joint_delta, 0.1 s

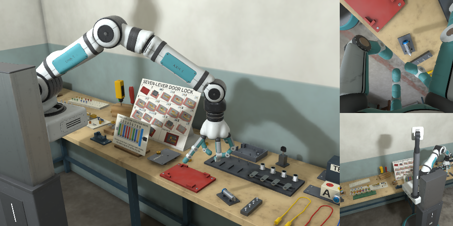R joints 70 51 74 0 55 36, 282 -612 155, 0 1 -100, -28 -96 0, 32, tips 0 -24 133, 113 -37 129, 14 20 132, -14 20 133, -113 -37 129. Torso joints 748. Base. Camera -734 -1103 750, 78 52 -35, 54 -84 -5

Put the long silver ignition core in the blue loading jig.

R507540476503483557499t500500500i500500500m500499500r500500500l500500500 B500500500
